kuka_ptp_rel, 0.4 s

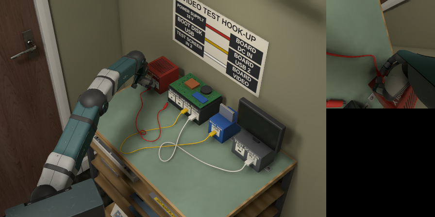R joints 46 62 46 44 -77, 560 -569 32, -25 -59 -77, 87 22 -45, 2, tips 17 34 106, 19 57 108, 7 45 65. Torso joints 571. Base. Camera -831 38 1382, 65 -31 -70, -43 -90 0

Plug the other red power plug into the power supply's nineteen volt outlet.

PTP_REL {A1 0.14, A2 0.76, A3 -1.42, A4 0.67, A5 -0.11}
GRIP(0.0)
SET_thumb({thumb_x 0.3, thumb_y 1.2, thumb_z 0.0})
SET_index({index_x 0.3, index_y -1.6, index_z -0.7})
